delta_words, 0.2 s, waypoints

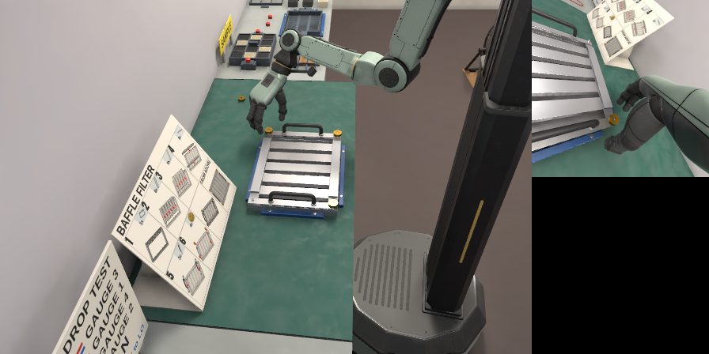R -43 907 1253, -1 100 -1, -79 -2 -62, 74, tips 19 7 149, 31 103 150, 8 96 150, -13 49 80. Base. Camera 976, -4 67 74, 100 6 0

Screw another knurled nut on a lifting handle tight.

R left 2 down 2 near 2 tipaway 0 close 18t500510500i500489500m500489500r500500500 B500500500
